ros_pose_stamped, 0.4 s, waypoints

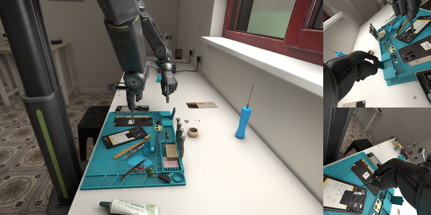R 252 -229 856, 2 5 -100, 1 100 5, 2, tips 13 32 105, 20 46 105, 5 46 106, -8 34 52, -18 34 47. L 421 -119 842, -6 0 -100, -13 99 1, 0, tips 28 -65 79, 24 -89 104, 5 -33 54, -8 -32 49, -18 -31 46. Base. Camera 190 -866 1180, 24 86 -45, 96 -26 2
right_pose: {position: {x: 0.2523, y: -0.2290, z: 0.8559}, orientation: {x: 0.003, y: 1.000, z: 0.025, w: 0.009}}
right_gripper: {position: 0.0020}
right_thumb: {thumb_x: 0.0129, thumb_y: 0.0318, thumb_z: 0.1045}
right_index: {index_x: 0.0203, index_y: 0.0464, index_z: 0.1049}
right_middle: {middle_x: 0.0050, middle_y: 0.0463, middle_z: 0.1056}
right_ring: {ring_x: -0.0079, ring_y: 0.0338, ring_z: 0.0521}
right_little: {little_x: -0.0182, little_y: 0.0336, little_z: 0.0469}
left_pose: {position: {x: 0.4211, y: -0.1194, z: 0.8421}, orientation: {x: 0.063, y: -0.998, z: -0.004, w: 0.028}}
left_gripper: {position: 0.0000}
left_thumb: {thumb_x: 0.0277, thumb_y: -0.0652, thumb_z: 0.0791}
left_index: {index_x: 0.0236, index_y: -0.0891, index_z: 0.1042}
left_middle: {middle_x: 0.0046, middle_y: -0.0334, middle_z: 0.0537}
left_ring: {ring_x: -0.0079, ring_y: -0.0317, ring_z: 0.0494}
left_little: {little_x: -0.0182, little_y: -0.0313, little_z: 0.0462}
base: {forward: 0.0000, left: 0.0000, turn_left: 0.000}

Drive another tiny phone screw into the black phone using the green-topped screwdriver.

right_pose: {position: {x: 0.2568, y: -0.2316, z: 0.8556}, orientation: {x: -0.489, y: 0.872, z: 0.019, w: -0.004}}
right_gripper: {position: 0.0000}
right_thumb: {thumb_x: 0.0139, thumb_y: 0.0368, thumb_z: 0.1035}
right_index: {index_x: 0.0195, index_y: 0.0437, index_z: 0.1047}
right_middle: {middle_x: 0.0049, middle_y: 0.0440, middle_z: 0.1046}
right_ring: {ring_x: -0.0079, ring_y: 0.0339, ring_z: 0.0520}
right_little: {little_x: -0.0180, little_y: 0.0337, little_z: 0.0468}
left_pose: {position: {x: 0.4209, y: -0.1197, z: 0.8418}, orientation: {x: 0.063, y: -0.998, z: -0.004, w: 0.028}}
left_thumb: {thumb_x: 0.0277, thumb_y: -0.0653, thumb_z: 0.0789}
left_index: {index_x: 0.0240, index_y: -0.0923, index_z: 0.1023}
left_middle: {middle_x: 0.0046, middle_y: -0.0334, middle_z: 0.0536}
left_ring: {ring_x: -0.0079, ring_y: -0.0318, ring_z: 0.0493}
left_little: {little_x: -0.0181, little_y: -0.0313, little_z: 0.0461}
base: {forward: -0.0002, left: -0.0001, turn_left: 0.001}
